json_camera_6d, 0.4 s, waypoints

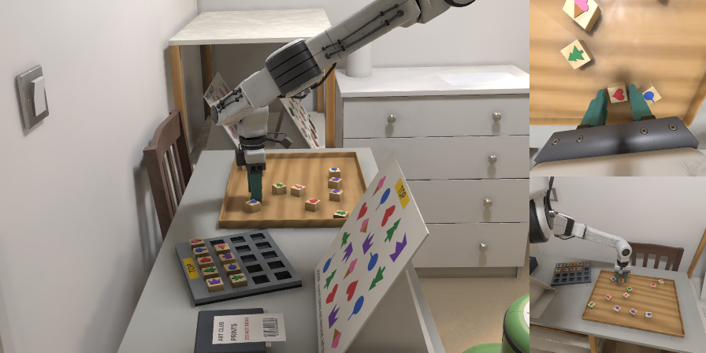R -25 38 1652, 4 93 36, 16 35 -92, 40. Base. Camera 660, -3 -93 -36
{"arm": {"position": [-0.025, 0.038, 1.652], "rotation": [0.986, -0.094, 0.137, 0.162, 0.347, -0.924], "gripper": 0.040}, "base": [0.000, 0.000, 0.000]}

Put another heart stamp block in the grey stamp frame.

{"arm": {"position": [-0.025, 0.044, 1.654], "rotation": [0.985, -0.088, 0.149, 0.171, 0.351, -0.920], "gripper": 0.000}, "base": [0.000, 0.000, 0.000]}
